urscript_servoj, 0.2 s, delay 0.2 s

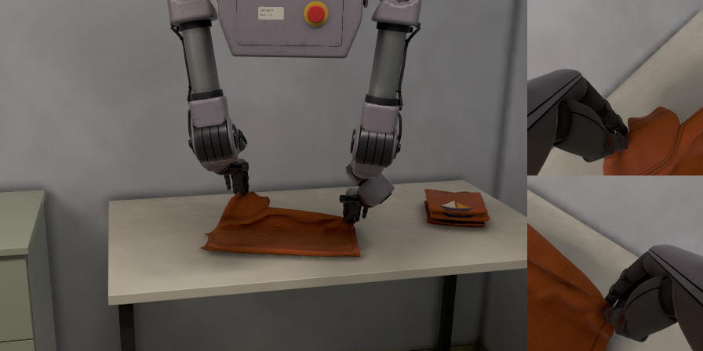R joints -11 -6 79 39 -16 -46, 423 -158 52, 33 15 -93, 92 16 35, 0, tips 16 44 122, 21 59 125, 5 57 125, -11 52 121, -29 52 109. L joints -15 -10 96 21 -29 -30, 429 151 127, 30 -17 -94, -93 17 -33, 0, tips 15 -40 125, 21 -53 126, 5 -51 125, -11 -47 121, -28 -48 109. Torso joints 699. Base. Camera -1452 -67 730, 96 8 -28, 9 -100 1
servoj([-0.1892, -0.1106, 1.3817, 0.6798, -0.2829, -0.8022]) # right
rq_move(255) # right
set_thumb([0.016, 0.044, 0.122]) # right
set_index([0.021, 0.059, 0.125]) # right
set_middle([0.005, 0.057, 0.125]) # right
set_ring([-0.011, 0.052, 0.121]) # right
set_little([-0.029, 0.052, 0.109]) # right
servoj([-0.2587, -0.1769, 1.6672, 0.3708, -0.5042, -0.5300]) # left
rq_move(255) # left
set_thumb([0.015, -0.040, 0.125]) # left
set_index([0.021, -0.053, 0.126]) # left
set_middle([0.005, -0.051, 0.125]) # left
set_ring([-0.011, -0.047, 0.121]) # left
set_little([-0.028, -0.048, 0.109]) # left
set_torso([0.699])
set_base([0.000, 0.000, 0.0000])

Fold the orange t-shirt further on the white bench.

servoj([-0.2234, -0.0859, 1.4056, 0.8929, -0.2525, -0.9914]) # right
set_thumb([0.018, 0.065, 0.111]) # right
set_index([0.021, 0.042, 0.119]) # right
set_middle([0.005, 0.048, 0.121]) # right
set_little([-0.030, 0.052, 0.109]) # right
servoj([-0.3626, -0.1557, 1.7016, 0.5826, -0.3991, -0.7294]) # left
set_thumb([0.019, -0.072, 0.109]) # left
set_index([0.019, -0.032, 0.117]) # left
set_middle([0.005, -0.043, 0.121]) # left
set_ring([-0.011, -0.047, 0.122]) # left
set_little([-0.029, -0.049, 0.109]) # left
